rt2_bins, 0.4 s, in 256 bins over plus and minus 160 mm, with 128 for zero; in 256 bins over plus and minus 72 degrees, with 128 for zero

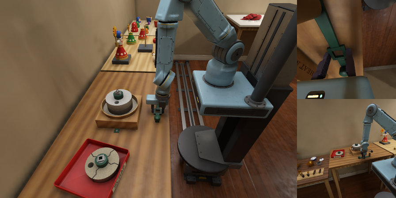R 369 199 13, 1 0 -100, -100 1 -1, 40. Base. Camera 382 767 557, 7 -77 -64, -100 -8 -2

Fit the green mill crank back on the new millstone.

0 128 128 131 128 128 128 150 128 128 128
